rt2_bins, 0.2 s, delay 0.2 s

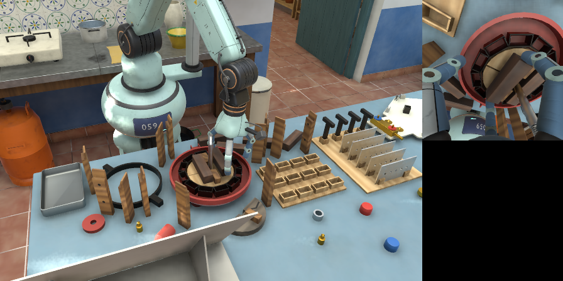R 449 137 82, 1 -7 -100, 1 -100 7, 103, tips 0 -56 148, 55 26 147, -55 25 147. Base. Camera 1129 -180 687, -75 29 -59, 36 93 1

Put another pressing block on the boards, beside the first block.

0 128 128 126 127 128 128 97 128 128 128 128 128 128 128 128 128 128 128 128
